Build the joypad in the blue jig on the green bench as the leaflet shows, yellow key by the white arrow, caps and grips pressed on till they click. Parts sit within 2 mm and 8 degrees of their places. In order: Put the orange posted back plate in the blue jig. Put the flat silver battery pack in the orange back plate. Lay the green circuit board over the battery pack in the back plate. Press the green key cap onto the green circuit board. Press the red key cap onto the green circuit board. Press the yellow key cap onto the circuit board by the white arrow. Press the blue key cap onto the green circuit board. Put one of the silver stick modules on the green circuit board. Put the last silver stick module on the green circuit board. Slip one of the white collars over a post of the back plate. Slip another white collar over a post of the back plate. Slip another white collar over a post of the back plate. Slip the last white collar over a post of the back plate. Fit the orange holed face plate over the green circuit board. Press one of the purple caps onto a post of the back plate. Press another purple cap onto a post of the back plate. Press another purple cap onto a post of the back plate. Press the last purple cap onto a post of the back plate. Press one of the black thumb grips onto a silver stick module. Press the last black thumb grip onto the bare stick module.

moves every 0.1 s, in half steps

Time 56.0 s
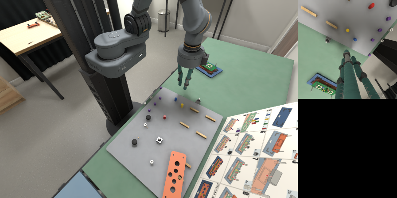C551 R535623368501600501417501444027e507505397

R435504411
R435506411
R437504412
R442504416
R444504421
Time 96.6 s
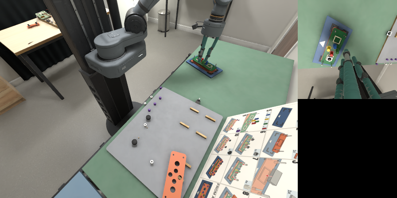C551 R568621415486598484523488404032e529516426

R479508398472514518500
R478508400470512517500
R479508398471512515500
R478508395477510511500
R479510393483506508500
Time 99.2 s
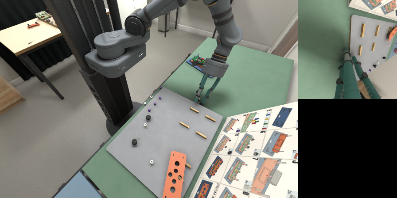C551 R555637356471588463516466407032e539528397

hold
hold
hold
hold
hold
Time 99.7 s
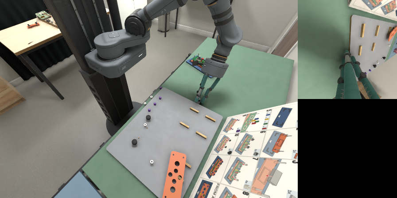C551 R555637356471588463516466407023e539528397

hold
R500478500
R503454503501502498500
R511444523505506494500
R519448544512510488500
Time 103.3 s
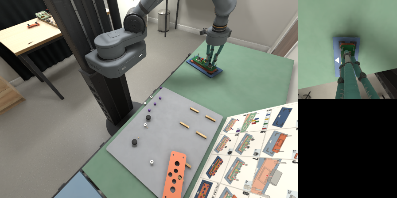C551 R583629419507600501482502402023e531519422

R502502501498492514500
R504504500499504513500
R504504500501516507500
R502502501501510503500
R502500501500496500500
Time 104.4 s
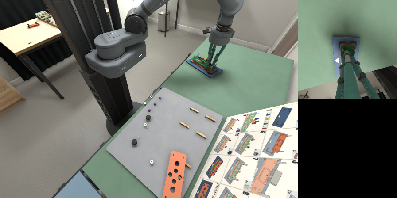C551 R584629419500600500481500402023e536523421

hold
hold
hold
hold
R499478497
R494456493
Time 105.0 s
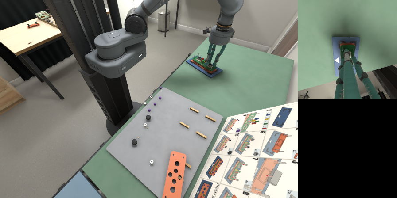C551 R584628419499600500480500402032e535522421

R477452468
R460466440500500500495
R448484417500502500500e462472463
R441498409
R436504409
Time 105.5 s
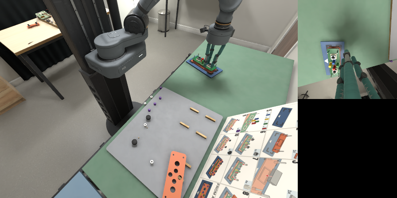C551 R574620403501600500480501402028e526513413

R437504407499502502500
R440506406
R439506408
R437504407499502502500
R437504407
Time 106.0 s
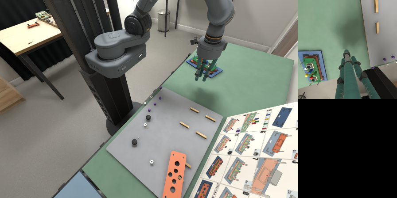C551 R557621378501600501479501402027e518509399

R437506407
R437506407499502502500
R437504407
R439504408499502502500
R439504408e479510444
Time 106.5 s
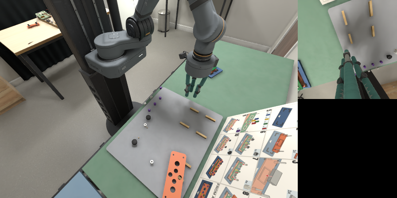C551 R540623353500600501477501403028e511508383

R436506409
R438506410499502502500
R439504408
R437504407
R437504407
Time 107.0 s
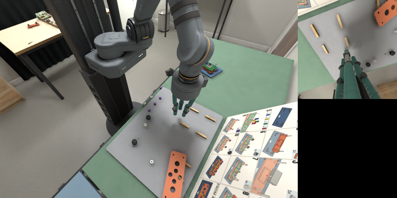C551 R524624328500600501476501403027e504510366

R437506407
R439506408
R439506408
R439504408
R440504411
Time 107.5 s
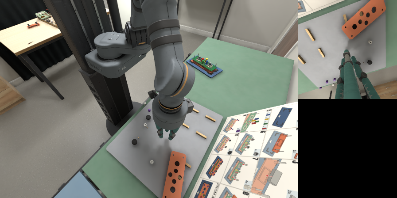C551 R507625303500600501476501403028e496515346

R444504417
R451508429
R461510442
R473512459
R480514471
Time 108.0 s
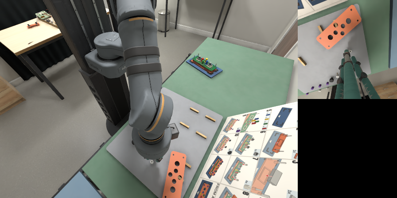C551 R495628286500600502476502403028e488520332

R489518482
R495520491
R499514497
hold
hold
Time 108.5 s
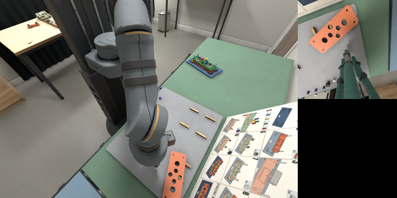C551 R494631283500600501476501403028e487523329

hold
hold
R502514501
R502528501
R502528501
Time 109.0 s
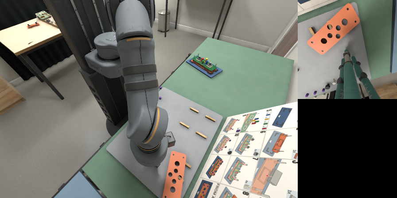C551 R494635283500600501476501403028e488525329

R500520500
R500510500
hold
hold
R498500499500500500479
hold
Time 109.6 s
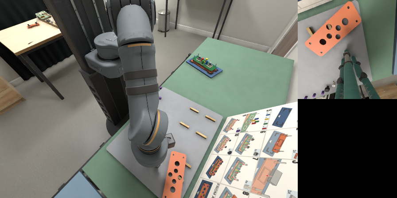C551 R494637283500600501476501403027e488526328

hold
hold
hold
hold
hold
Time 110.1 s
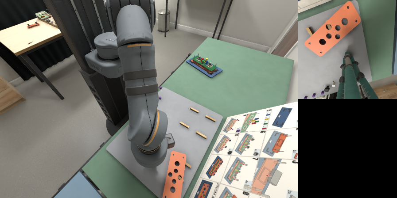C551 R494637283500600501476501403012e488526328

hold
hold
hold
R501476503
R507454510
R519452540e512466550
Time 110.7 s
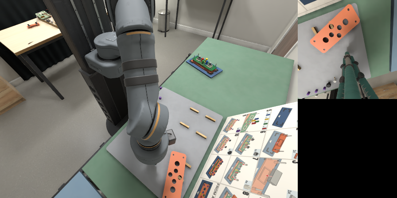C551 R495631285500600500476500403012e488523330

R534464569
R545476589
R550486598
R550494602
R550496602
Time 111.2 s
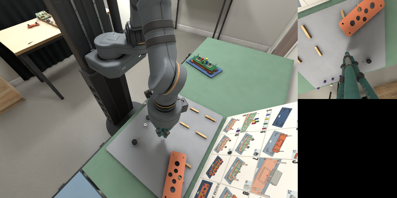C551 R507626310500600500476500403011e495513350

R551494600
R551494600
R549494600
R549494600
R551494600
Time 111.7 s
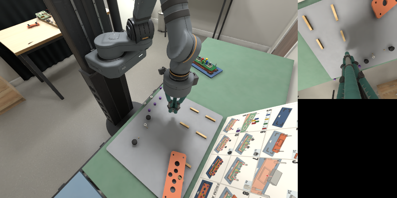C551 R519625334500600500476500403011e502508370

R551494600
R550494602
R551494600
R550494602
R550494602
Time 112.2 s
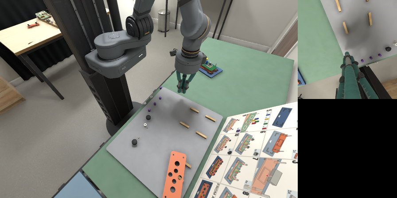C551 R533623364499600500476500403011e507505389

R551494600501498498500e511498571
R551494600e512502569
R550494602
R551494600
R551494600
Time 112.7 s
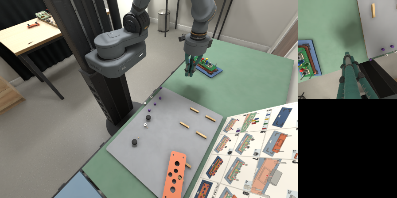C551 R547621391499600500477499403011e510505408

R551494600
R550494602
R550494602
R551494600
R549494600
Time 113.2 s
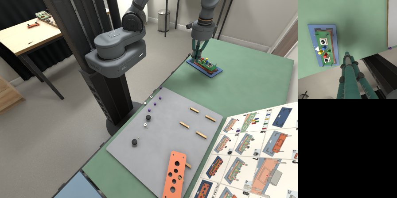C551 R560620418499600499477499403011e515507423

R550494598
R547496594
R539500582503500499500
R533502566
R525506547
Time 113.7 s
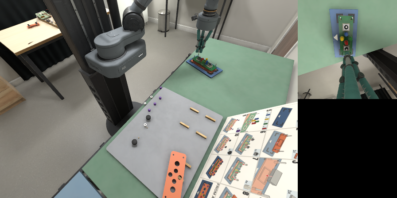C551 R571619440499600500477499403011e522513434

R517512534
R510518520
R505520509
R502512501
R500504500
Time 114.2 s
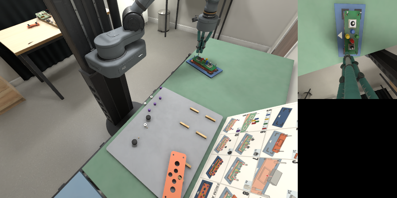C551 R572623444499600500477500403011e525516437

hold
hold
hold
R501502498
R501504498
R498506499
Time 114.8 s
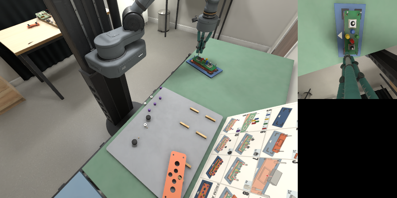C551 R572624444499600500477500403011e525516437

R498508499
R500510500
R502510501
R500510500e497508505
R500508500
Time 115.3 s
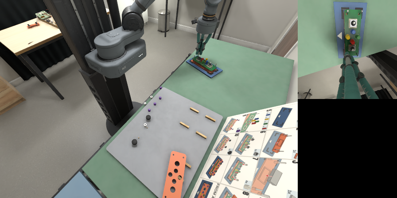C551 R572626444499600501477500403011e526518437

R500508500
R500510500
R500510500
R500510500
R500510500
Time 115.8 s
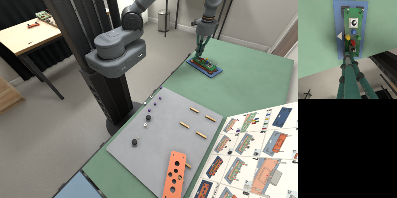C551 R572629444499600500477500403011e526519438

R500510500
R500510500
R500510500
R500506500
hold
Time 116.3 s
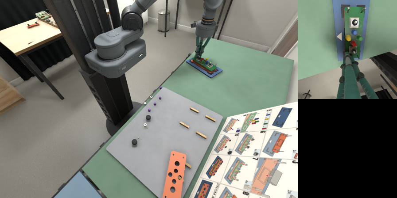C551 R572631444499600500477500403011e527520438

hold
R500500500500500500510
R500500500500500500508
hold
hold
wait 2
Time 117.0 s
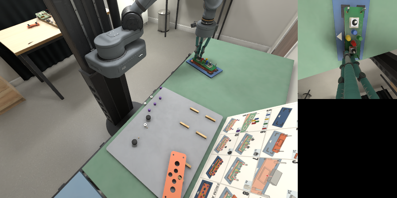C551 R572631444499600500477500403020e527520438

R500478500
R497454497500502500500
R482446476500508500500
R465456451500516500507
R452476427500524500500
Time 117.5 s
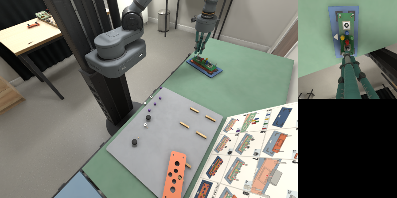C551 R569621439500600500471500404020e521513435

R440492415499530502500
R436502409499532502500
R434506408499532502500
R436506409499532502500
R436504409499532502500
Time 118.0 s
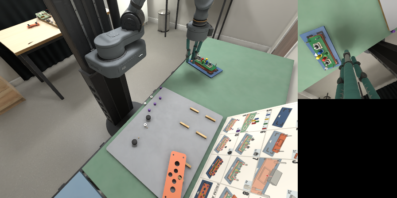C551 R552621415500600501445501416027e511506423

R436504409499530502500
R434506408499530502500
R434506408499532502500e475496458
R436504409499532502500
R435504411498530504500
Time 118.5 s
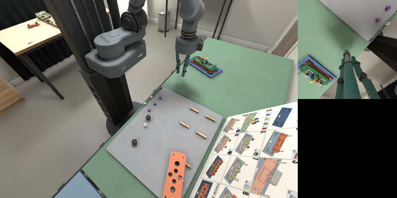C551 R535622391501600502423502436027e503503411

R436506409498530504500
R437506407499532502500
R434504408497532501500
R434504408497532501500
R434506410499530502500
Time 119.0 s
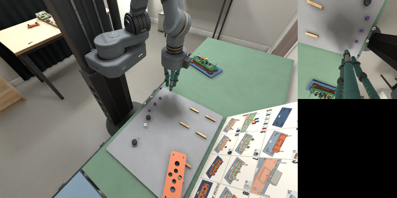C551 R518623367501600501408501461027e498502395

R434506408499530502500
R434504408499530502500
R435504411499522502500
R435506411499510502500
R437506412499504502500
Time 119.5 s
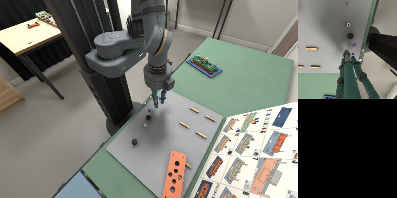C551 R501625342501600502402501482027e492505377

R441504418
R450506431e479516455
R460510444
R471512458
R479516468
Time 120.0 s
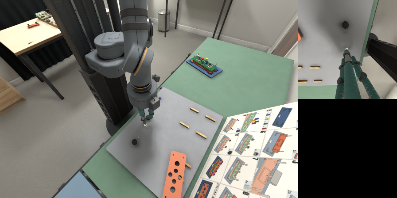C551 R488627325500600502402501482027e486509363

R488520483
R494520493497500501500
hold
R502504501
hold
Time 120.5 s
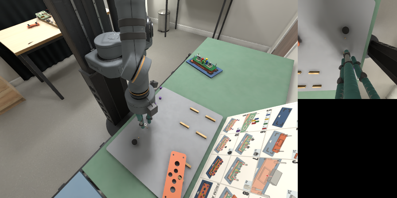C551 R487631323500600501402500482027e486511359

R500500500
hold
hold
R500516500
R502530501
R502530501
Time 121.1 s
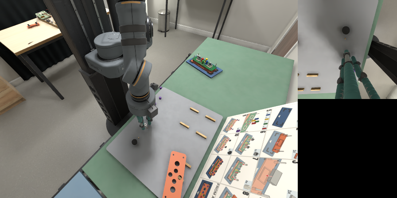C551 R487635323500600501402500482027e486513357

R502520501
R500510500
R500504500
hold
R500500500500500500480
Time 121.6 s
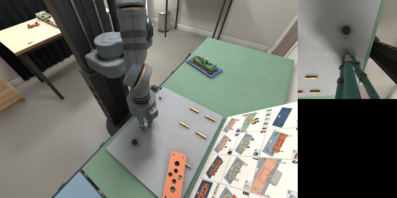C551 R487637323500600501402500482027e486515356

hold
hold
hold
hold
hold
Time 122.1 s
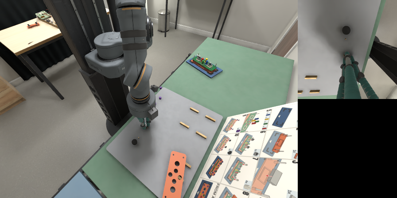C551 R487637323500600501402500482012e486515356

hold
hold
R502476501
R508454506
R529450527500498500500
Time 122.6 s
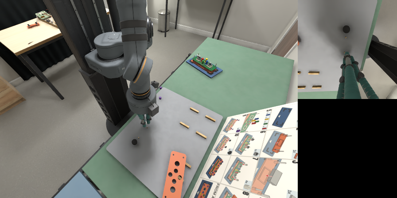C551 R488632323500600500402500482011e486512359

R556460550500496500500
R575474567500496500500
R583486573502496501500
R585492574503496499500
R585494574501494498500
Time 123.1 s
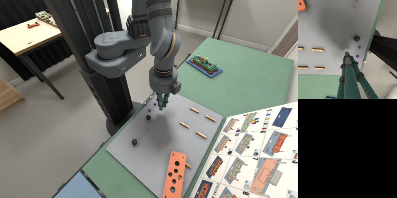C551 R509625342499600500402500478011e495506376

R584494576
R586492577501496498500
R587490575501494498500
R585492574
R584492576503496499500
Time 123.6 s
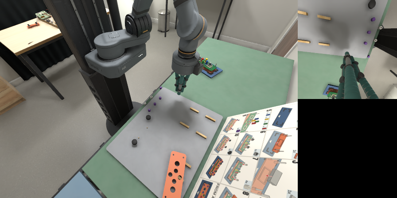C551 R531623363499600500403499474011e505505391

R584492576503494499500
R585492574
R585494574501498498500
R585494574501498498500e534518546
R585492574
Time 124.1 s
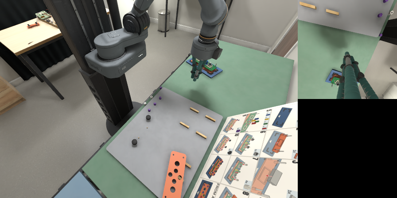C551 R554621383499600500404499471011e515509403

R584492576
R585492574
R583492573
R578494569
R567498560
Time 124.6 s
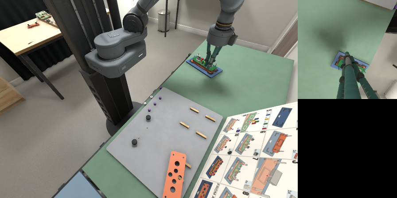C551 R575619403498600500404498471011e526515413

R557500548
R541506534
R530512525
R517518515
R508520506501500498500
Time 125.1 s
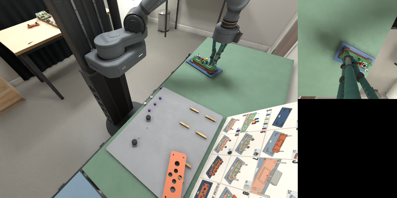C551 R584622410499600500404499471011e533520417

R502512501
hold
R500500500
hold
hold
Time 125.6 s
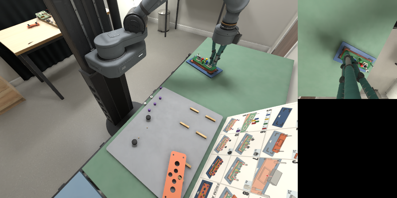C551 R584623410500600500404500471011e533521417

hold
R500502500
R499504502
R501506503
R501508503
R499510502
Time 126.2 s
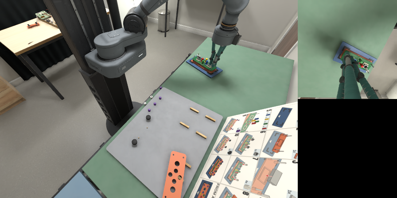C551 R584625411499600500404500471011e534522417

R500510500
R499510502
R500510500
R500510500
R500510500
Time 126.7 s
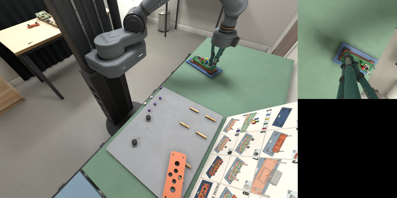C551 R584627411500600500404500471011e535523417

R500510500
R500510500
R500508500
R500508500
R500510500
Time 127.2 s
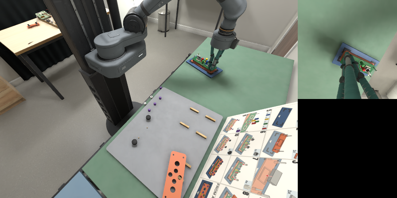C551 R584630411500600500404500471011e536524417

R500510500
R500508500
hold
hold
R500500500500500500510
R500500500500500500509
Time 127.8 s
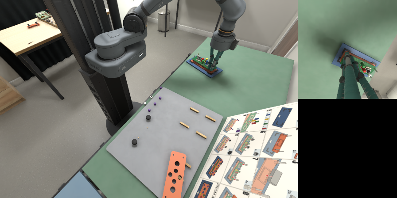C551 R584631411500600500404500471012e536525417

hold
hold
hold
hold
R500476500
R496454498
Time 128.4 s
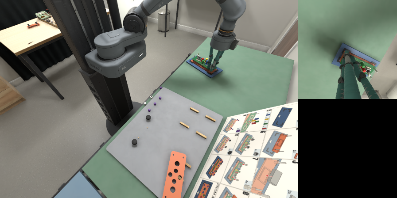C551 R584629411500600500404500471021e535524417

R474448486500498500500
R445460470
R423478456500498500500
R409496449500496500500
R403506447499494502500e447472482
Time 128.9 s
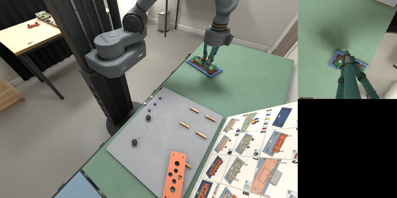C551 R569621402501600501405501469021e523512414

R402510444e449478481
R402510446501496503500
R404510445501496503500
R404510445499496502500
R402508444499496502500
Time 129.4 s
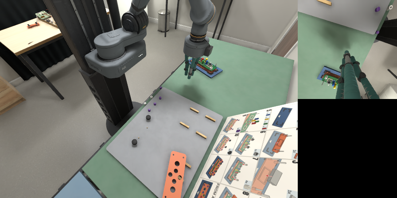C551 R543623387501600501406502465021e509506407

R402508446498496504500
R402510444498496504500
R402510444
R402508444e461498469
R402508444e461504471
